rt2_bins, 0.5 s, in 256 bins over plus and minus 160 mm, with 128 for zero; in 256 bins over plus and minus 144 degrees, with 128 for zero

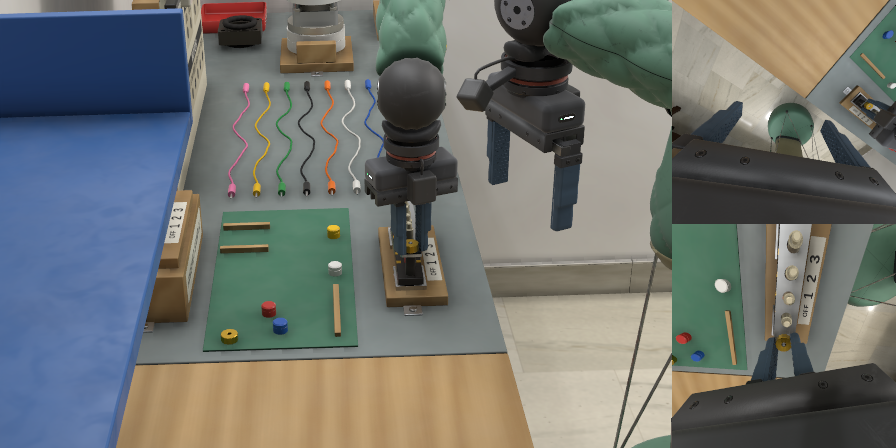R 630 -39 78, 0 0 -100, -100 8 0, 19. L 630 225 265, 0 0 -100, 0 -100 0, 110. Camera 1232 1108 790, -35 -81 -47, -91 41 -2

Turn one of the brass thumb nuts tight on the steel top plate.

0 128 129 128 128 128 128 175 128 128 128 128 128 128 0
